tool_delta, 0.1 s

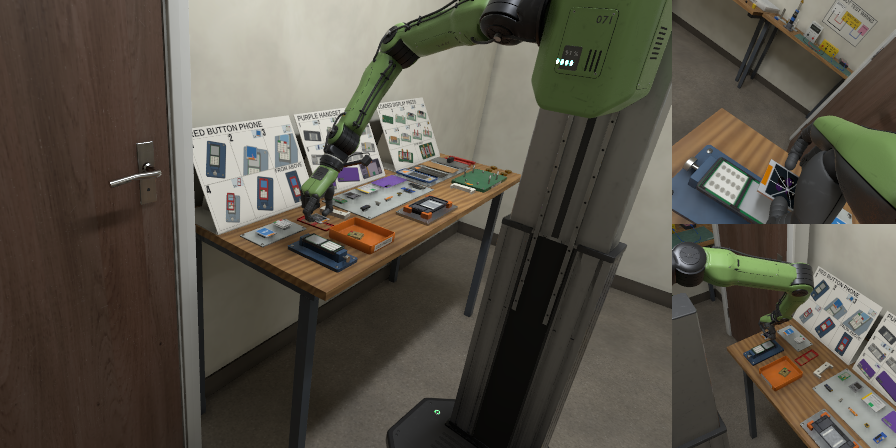R -2 488 1119, 1 100 0, -61 1 -79, 21, tips 18 21 107, 18 70 109, 6 45 63, -10 42 56. Base. Camera 584, 4 40 91, 100 -10 0

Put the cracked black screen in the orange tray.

R500499496499500501485t501519492i502481490m500500500r500500500 B500500500
